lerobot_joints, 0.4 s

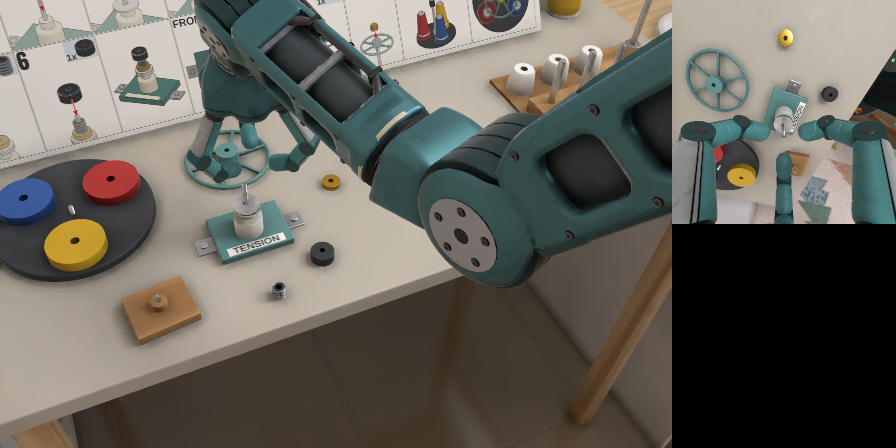R joints -21 24 76 -21 -66 -147, 559 144 108, 1 0 -100, -98 17 -1, 36, tips 0 -26 136, 23 13 136, -23 13 136. Torso joints 836. Camera -4 287 648, 61 -27 -74, -38 -92 1
{"j1.pos": -20.9, "j2.pos": 24.5, "j3.pos": 76.3, "j4.pos": -21.3, "j5.pos": -66.2, "j6.pos": -146.6, "grip.pos": 25, "thumb_x.pos": 0.0, "thumb_y.pos": -26.4, "thumb_z.pos": 136.0, "index_x.pos": 22.8, "index_y.pos": 13.2, "index_z.pos": 136.4, "middle_x.pos": -23.1, "middle_y.pos": 13.3, "middle_z.pos": 136.4, "t1.pos": 835.7}

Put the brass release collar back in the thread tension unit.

{"j1.pos": -11.1, "j2.pos": 27.5, "j3.pos": 69.5, "j4.pos": -25.4, "j5.pos": -65.4, "j6.pos": -138.7, "grip.pos": 25, "thumb_x.pos": 0.0, "thumb_y.pos": -26.5, "thumb_z.pos": 136.0, "index_x.pos": 23.1, "index_y.pos": 13.0, "index_z.pos": 136.3, "middle_x.pos": -23.1, "middle_y.pos": 13.5, "middle_z.pos": 136.3, "t1.pos": 835.7}
